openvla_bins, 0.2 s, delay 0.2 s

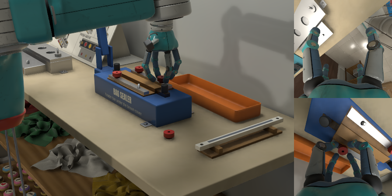R 40 -58 1299, 2 94 35, -38 -32 87, 35, tips 0 -24 123, 24 0 123, 0 24 123, -24 0 123. L -416 -235 1508, 2 94 35, 63 26 -73, 126, tips 0 73 123, 73 0 123, 0 -73 123, -73 0 123. Camera 495, -2 -94 -35

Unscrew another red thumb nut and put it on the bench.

128 128 128 128 125 127 16 128 131 128 125 128 128 128 125 128 132 128 128 128 128 128 128 128 128 255 128 128 128 128 128 128 128 128 128 128 128 128
